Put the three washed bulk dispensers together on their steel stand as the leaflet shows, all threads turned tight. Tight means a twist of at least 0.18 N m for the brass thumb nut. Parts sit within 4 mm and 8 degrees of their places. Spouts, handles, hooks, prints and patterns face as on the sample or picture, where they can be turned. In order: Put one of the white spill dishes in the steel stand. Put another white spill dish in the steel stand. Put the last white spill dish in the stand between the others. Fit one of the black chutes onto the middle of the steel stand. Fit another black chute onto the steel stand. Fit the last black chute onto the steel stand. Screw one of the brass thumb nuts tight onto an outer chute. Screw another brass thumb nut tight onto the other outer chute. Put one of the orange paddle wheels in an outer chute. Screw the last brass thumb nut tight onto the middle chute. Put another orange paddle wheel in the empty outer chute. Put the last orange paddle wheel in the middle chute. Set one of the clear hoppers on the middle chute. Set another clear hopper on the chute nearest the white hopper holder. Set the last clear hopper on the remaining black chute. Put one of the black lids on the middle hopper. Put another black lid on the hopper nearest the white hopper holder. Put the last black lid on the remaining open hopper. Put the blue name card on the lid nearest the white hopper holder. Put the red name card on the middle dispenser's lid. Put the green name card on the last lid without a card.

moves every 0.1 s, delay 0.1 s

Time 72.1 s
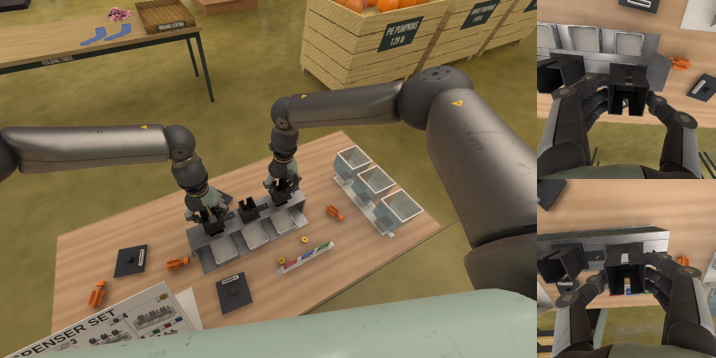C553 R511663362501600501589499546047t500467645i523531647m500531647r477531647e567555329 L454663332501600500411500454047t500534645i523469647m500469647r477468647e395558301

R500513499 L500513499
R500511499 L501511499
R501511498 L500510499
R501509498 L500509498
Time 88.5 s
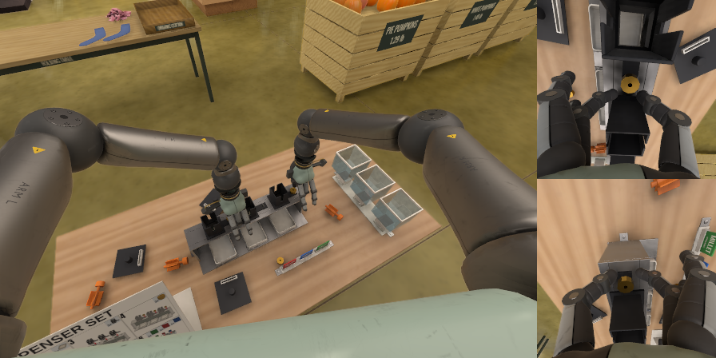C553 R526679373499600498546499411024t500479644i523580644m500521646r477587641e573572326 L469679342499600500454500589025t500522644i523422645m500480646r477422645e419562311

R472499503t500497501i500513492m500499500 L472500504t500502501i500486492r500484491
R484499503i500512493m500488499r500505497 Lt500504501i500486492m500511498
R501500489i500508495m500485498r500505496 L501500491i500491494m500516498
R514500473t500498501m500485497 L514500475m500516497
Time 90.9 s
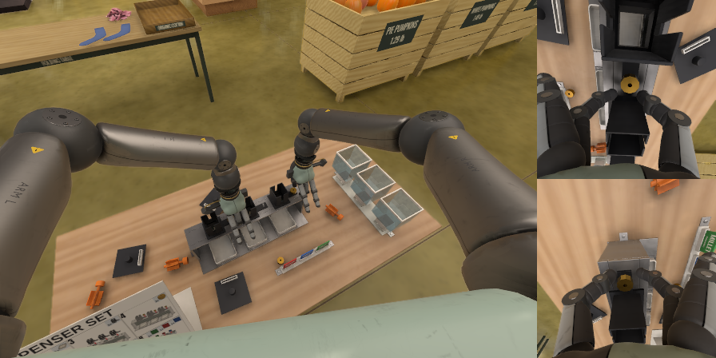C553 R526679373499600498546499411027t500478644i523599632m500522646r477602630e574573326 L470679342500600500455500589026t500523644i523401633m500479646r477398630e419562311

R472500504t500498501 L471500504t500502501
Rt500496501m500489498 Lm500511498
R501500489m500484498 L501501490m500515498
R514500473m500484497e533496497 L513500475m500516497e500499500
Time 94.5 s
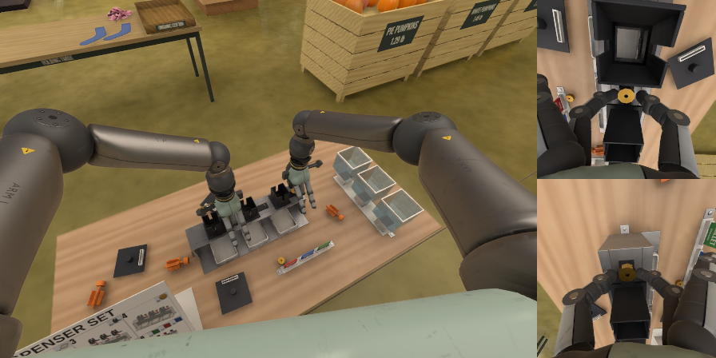C553 R524680370500600498546499411027t500477645i523599632m500521646r477603629e572574325 L468680339500600499454501589024t500523645i523397629m500481646r477398630e417562310

R494499491 L494499492m500500499
R493499486 L493499487
R509499488 L509499489m500498500
R527499493 L527499493m500497501
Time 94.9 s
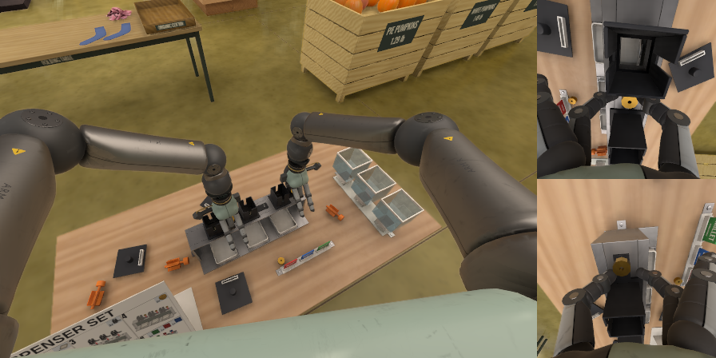C553 R523680366500600499546499411028t500476645i523599632m500522647r477603629e573574325 L466680336500600500454500589025t500524645i523397629m500481646r477398630e414561309

R529499492 L529499492m500497501
Rt500509499 L518500490t500491498
R505501507t500515498 L503500506t500486497
R490501524t500518497 L488500523t500484496
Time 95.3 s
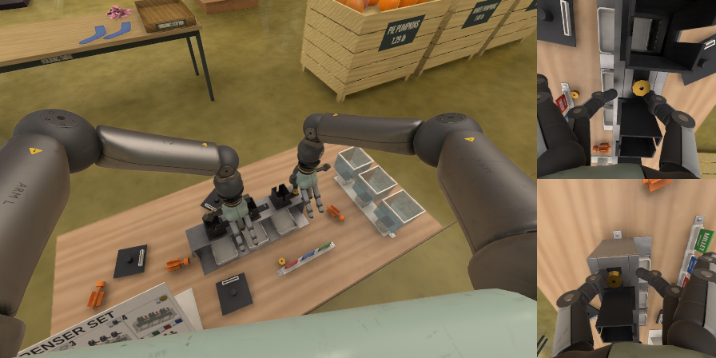C553 R530679365499600499546499411038t500466647i523599632m500522647r477603629e581573322 L474679335500600500454500589037t500533647i523397629m500479646r477398630e419562309

R472500522 L472499522t500488497
R463499509t500503499 L463500510t500498500e483495496
R472499503t500498500 L472501504t500502501
Rm500489498 Lm500512498
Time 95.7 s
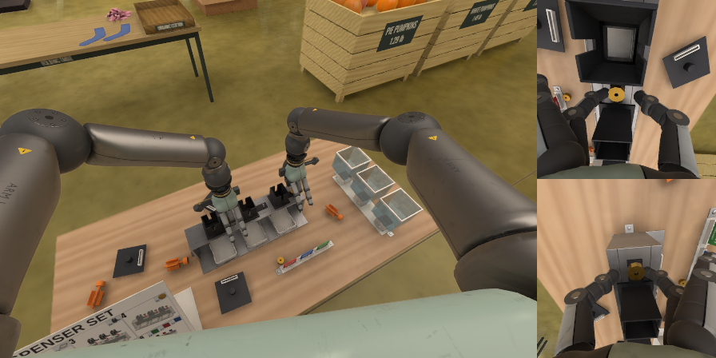C553 R520680373500600498546498411036t500480644i523599632m500533649r477603629e566574326 L463679343500600499454501589037t500520644i523397629m500466648r477398630e416562310

R502500490m500485497 L502500490m500516498
R515500474m500486497 L513500475m500517497
R529499476m500493498 L528500476m500513497
R535498487m500501500 L536498487m500501499
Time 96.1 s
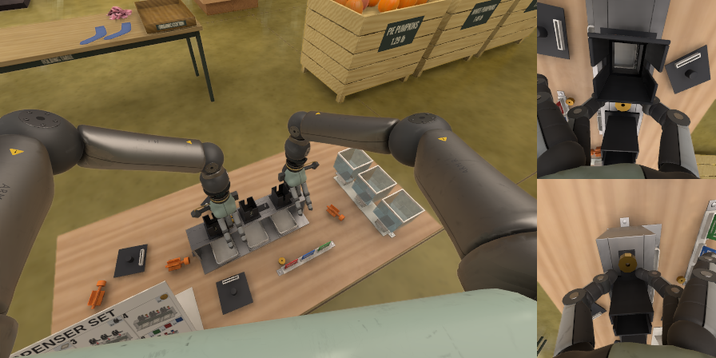C553 R523680366500600498546499411025t500477644i523599632m500519646r477603629e571574325 L466680336500600499454501589025t500523645i523397629m500481646r477398630e414561308

R528499491t500501500 L528498491t500499500m500497501
R521500493t500509499 L517499490t500491498m500495501
R510501510t500515498 L507499508t500486497
R499502527t500519497 L498500526t500482497
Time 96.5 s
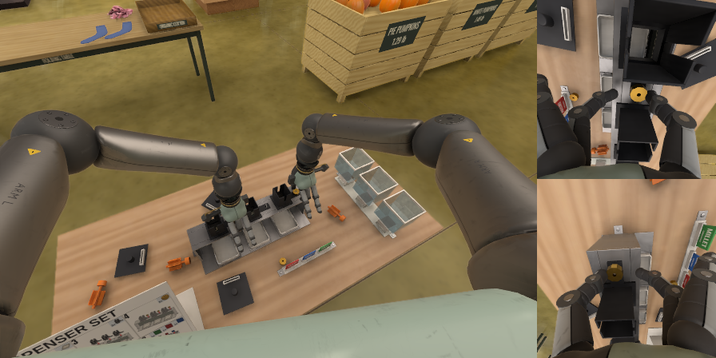C553 R530679365499600499547500412040t500464647i523599632m500521646r477603629e583573323 L473680335499600500453500588039t500536647i523397629m500480646r477398630e420562310

R480501523t500517496 L481499522t500483497e495497499
R466499509t500505499 L466499509t500495499e482493496
R471499503t500498500 L471499503t500501500
R478498501501499501500 L478501501500499501500t500504501m500508499
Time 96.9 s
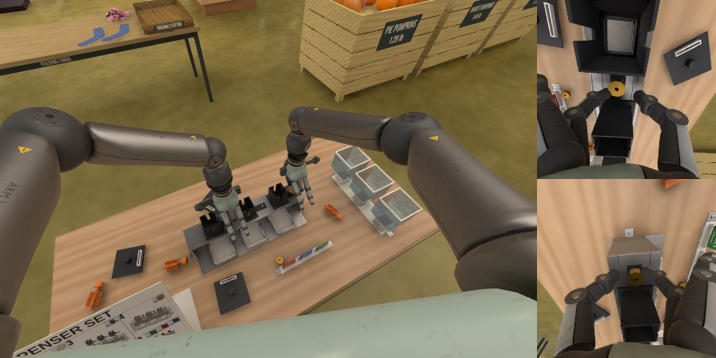C553 R521680373501600498546498411033t500481644i523599632m500532648r477603629e565574326 L465679343501600500454501589034t500519644i523397629m500468648r477398630e414561310

R489498490501492501500m500485498 L487502490500492502500m500515498
R495499479501485502500m500481497e518495500 L494502480500485502500m500520497
R502499484500482501500m500480497 L504500485500482501500m500520496
R511499494500481501500m500492498 L510499494500481500500
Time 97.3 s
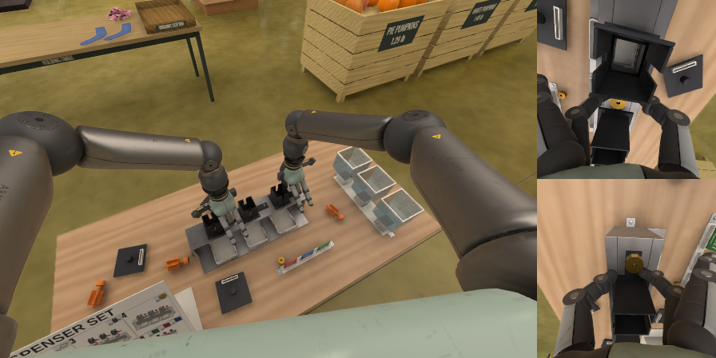C553 R520680369500600498559499420027t500477644i523599632m500522646r477603629e568573326 L464680339500600499441501581027t500523645i523397629m500478647r477398630e413562309

R513499500500481501500m500501500 L513499501501481500500t500501500m500499500
R512499503500482501500 L512498504501482500500
R511499505501489500500m500506501 L511498505501488500500m500495501
Rm500506501 Lm500497501
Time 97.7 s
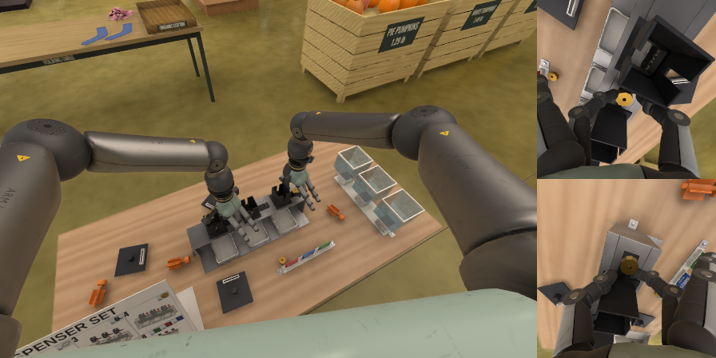C553 R524679369499600498579499438025t500477645i523599632m500519646r477603629e572571327 L468679340500600500422500562026t500523645i523397629m500480646r477398630e415565310

R503500501500499500500m500503501 L502500501500499500500
Rm500501501
hold
Rm500499500
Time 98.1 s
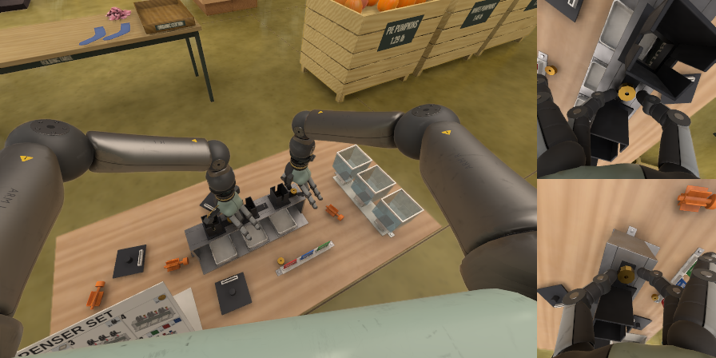C553 R524680369500600498580499440029t500477645i523599632m500523647r477603629e571570326 L468680339500600499420500561028t500524645i523397629m500478647r477398630e415566308

hold
R499499499 L499499499
R499499498 L499499499
hold
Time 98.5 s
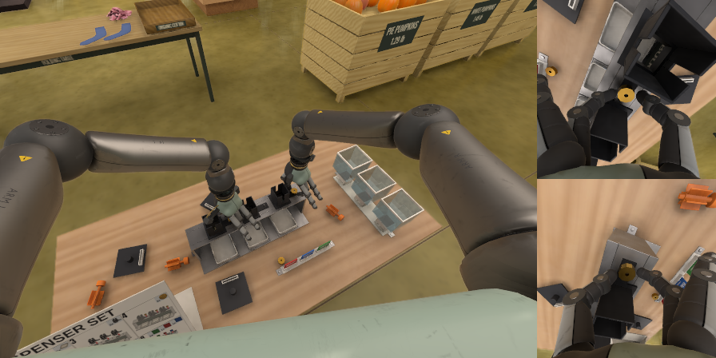C553 R524679370500600498580499440028t500477645i523599632m500523647r477603629e572570326 L468679339500600500421500561028t500524645i523397629m500478647r477398630e415566309

L499499498
hold
hold
R501501498t500503501i500503497m500496500 L501501499t500497500m500504500
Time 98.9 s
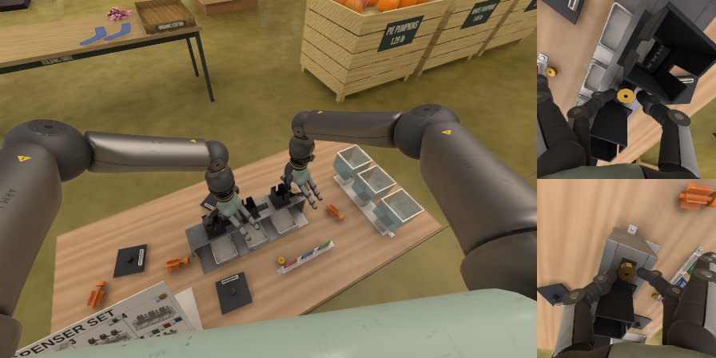C553 R524679369500600498580499440028t500477645i523599632m500523647r477603629e572570326 L468679339500600500421500561028t500524645i523397629m500478647r477398630e414565309

R502502498t500504501m500494500 L501502499t500495500m500505500
Rt500504500 Lm500506500
R501499499t500500499m500494500 L500499498t500498500m500501500
Rt500508497m500490496r500499501 Lt500489496i500503502m500519492r500502502
R500498499500502499500t500520492i500501499m500472486r500496504 L500499499500501500500t500477490i500506505m500535481r500506505
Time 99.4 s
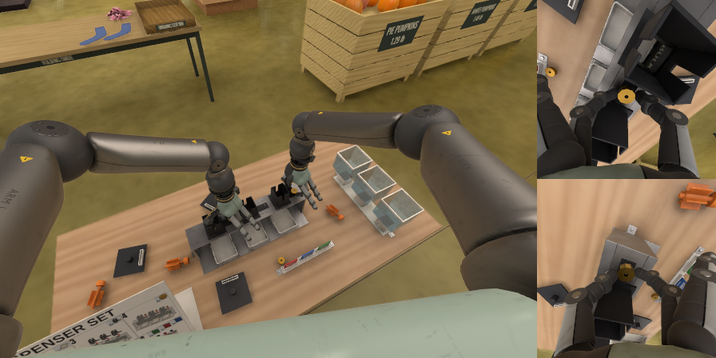C553 R525680369500600498580499440023t500478645i523598633m500519647r477603629e572571326 L468680339500600500421500561023t500521645i523397629m500480647r477398630e415566309

R500499499500508499500t500531485i500498501m500458473r500494505 L500499499500508500500t500468482i500506505m500546469
R500499499500515500500t500533482i500495504m500456470r500494505 L500499499500516500500t500474487i500506505m500538478r500506505
R501499500500519500500i500495504m500456470r500494505 L500499499500519500500t500479491i500506505m500531485r500506505
R502498500500520499500t500532483i500497502r500494505 L501498499500519500500t500486495i500507505m500522491r500507505
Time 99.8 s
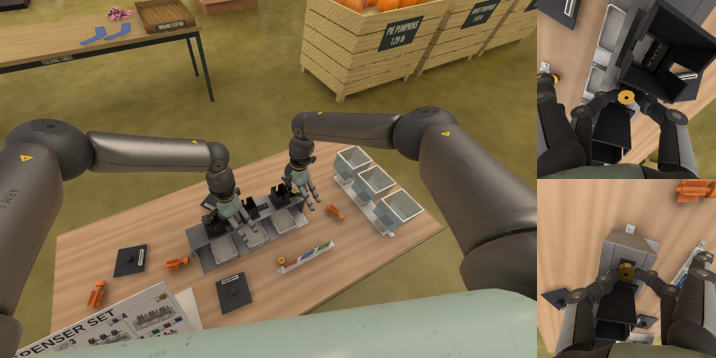C553 R524680369500600498572499431018t500481644i523594637m500516646r477598633e572571326 L468680339500600499429500570018t500519644i523403634m500483646r477403634e415565309

R502498499500520499500i500498502r500493505 L501498499500519500500i500507504r500507505e507491503
R501498499500520500500i500498501r500493505 L501499499500519500500i500507504m500523490r500506504
R501498498501513500500i500498501 L501499499500512500500i500507504r500506504
Rr500495503 Li500507504
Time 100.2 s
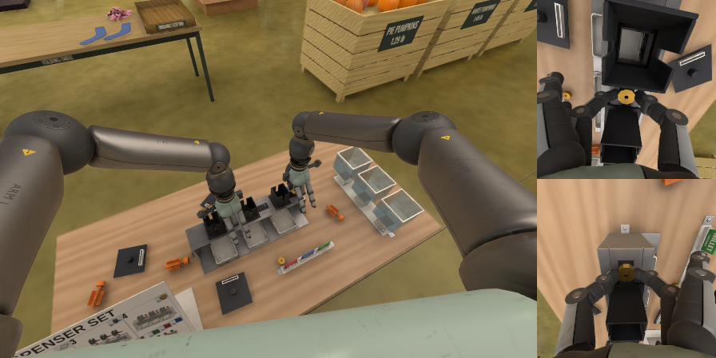C553 R524680369500600498550498413018t500481644i523590639m500516646r477590639e572574325 L468680339500600499451501587019t500520644i523412639m500483646r477411640e417562310

hold
Lt500482492i500507503m500527487r500501500
R501498499500502500500r500497501 L500499499500501500500t500477490i500505503m500534482r500499499
R501498499500509500500 L500499499500508500500t500474487m500538478r500499499
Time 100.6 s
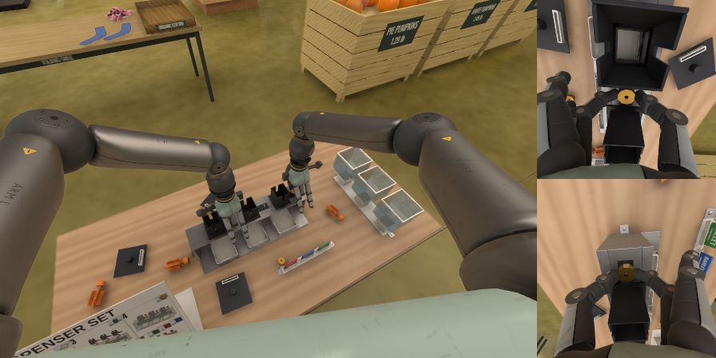C553 R524680369500600499546499411018t500481644i523584643m500516646r477586642e573574325 L468680339500600499455501589019t500520644i523418643m500483646r477415643e417562310

R501498498500516500500r500497502 L501499499501515500500t500475488i500503501m500537479r500503501
R502498498500520499500r500495502 L501499499501519500500t500481492i500504502m500529486r500505503
R502498498500519499500 L501498499500520500500t500486495i500503501m500522491r500505503
R502498498500512500500r500498501 L500498499500519500500t500484494i500501500m500525489r500504502
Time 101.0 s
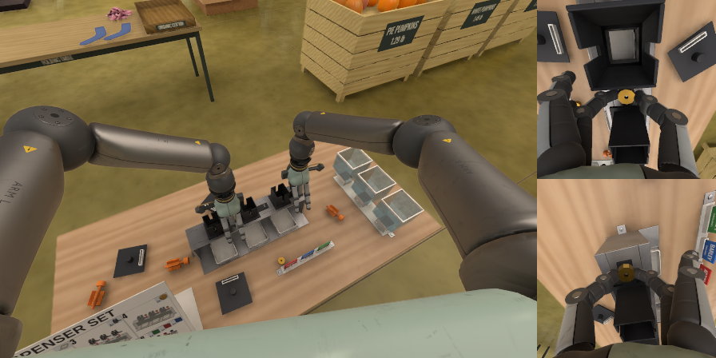C553 R524680369500600498528498404017t500481644i523584643m500516646r477583643e573575325 L468681339500600500473500596019t500519644i523423645m500483646r477417643e418560310

Rr500498501 L500499499500518500500t500483493i500499500m500526487r500501500
R502498498500502500500 L500499498500511500500m500528487
Lt500482492i500498499m500528486r500501500
Lt500481492m500529486
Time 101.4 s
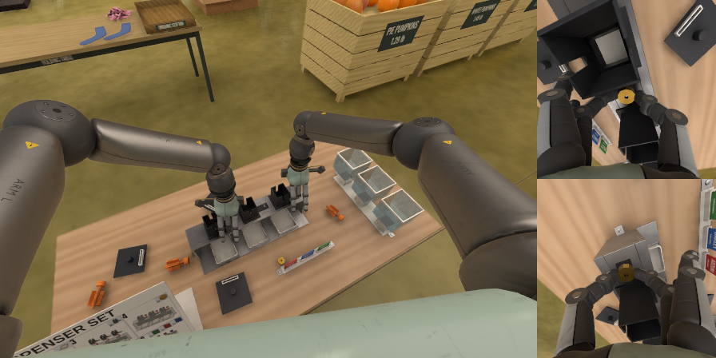C553 R524680369500600498519498402017t500481644i523584643m500516646r477579645e573576324 L468680339500600499497501600019t500519644i523423646m500483646r477420644e419558311

Lm500530485r500503501
Lt500480491
Lt500479491m500531484r500501500
L501498499m500532483
L502498499t500478490m500533482
Lt500477490m500534482
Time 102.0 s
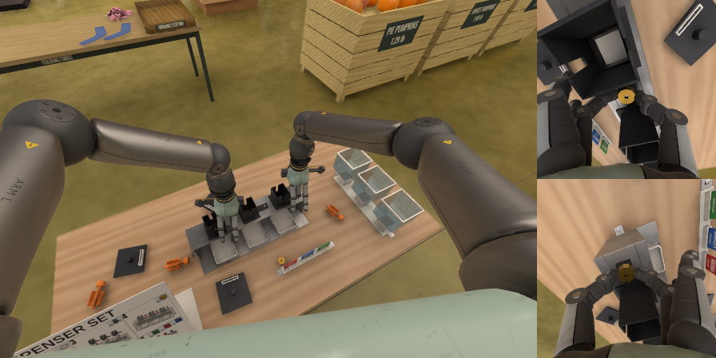C553 R524680369500600498519498402017t500481644i523584643m500516646r477578645e573576324 L468680339500600499497501600019t500519644i523422645m500483646r477423645e420558311

Lt500476488m500536479
Lt500473486m500540476
Lt500470484m500543472
Lt500484494m500525489
L501499498t500501500m500501500
Lm500499500
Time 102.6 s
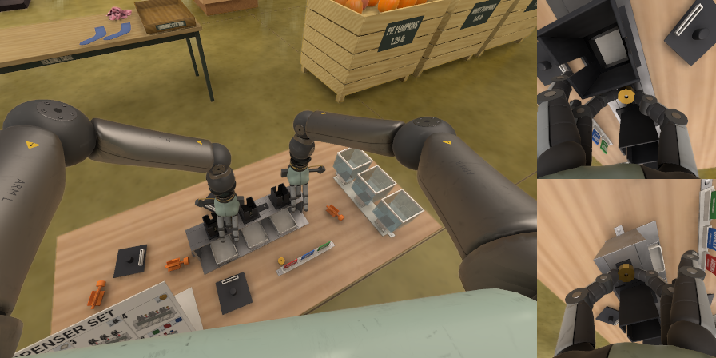C553 R524680369500600498519498402017t500481644i523584643m500516646r477578645e573576324 L468680339500600499497501600019t500519644i523422645m500482646r477423645e420559311

Lt500501500
L501499499500494500500t500501500m500499500
L501499499500482500500i500498499m500499500r500498499
L500499498501473500500t500502500m500498500
L500499498501471500500
